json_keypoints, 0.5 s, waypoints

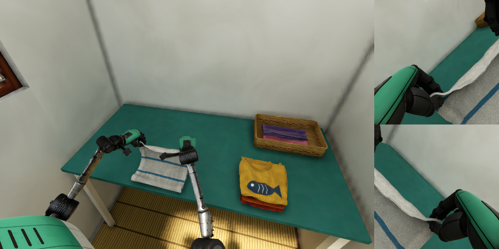R 762 -109 961, 37 14 -92, 86 33 40, 0, tips 15 39 124, 22 54 126, 4 54 125, -13 48 122, -28 51 109. L 741 118 961, 39 -11 -91, -88 24 -41, 0, tips 15 -40 123, 21 -54 125, 4 -53 125, -12 -48 122, -28 -50 110. Base. Camera 146 -350 1651, 74 26 -62, 31 -95 -4
{"right": {"points": [717.6, -125.9, 1070.6, 753.7, -112.5, 956.5, 770.8, -105.9, 964.5], "thumb": [15.4, 39.1, 123.5], "index": [21.8, 53.5, 125.7], "middle": [4.5, 54.3, 124.7], "ring": [-12.8, 48.4, 121.9], "little": [-28.0, 50.9, 109.4]}, "left": {"points": [693.3, 130.9, 1070.8, 731.9, 120.5, 957.2, 749.5, 115.7, 965.4], "thumb": [15.0, -40.1, 123.4], "index": [20.5, -54.2, 125.4], "middle": [3.5, -52.7, 124.6], "ring": [-12.5, -48.2, 121.9], "little": [-28.0, -50.0, 109.5]}, "base": [0.0, 0.0, 0.000]}

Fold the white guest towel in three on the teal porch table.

{"right": {"points": [732.7, -124.7, 1057.6, 767.3, -112.4, 943.0, 784.6, -105.7, 950.6], "thumb": [17.3, 54.1, 117.6], "index": [20.6, 44.3, 122.2], "middle": [4.7, 49.7, 122.6], "little": [-27.9, 50.9, 109.4]}, "left": {"points": [708.4, 131.4, 1058.4, 745.1, 121.2, 944.1, 762.8, 116.4, 952.0], "thumb": [16.5, -53.9, 118.3], "index": [20.7, -44.6, 122.3], "middle": [3.9, -49.4, 123.2], "ring": [-12.5, -48.9, 121.9], "little": [-27.8, -50.9, 109.5]}}
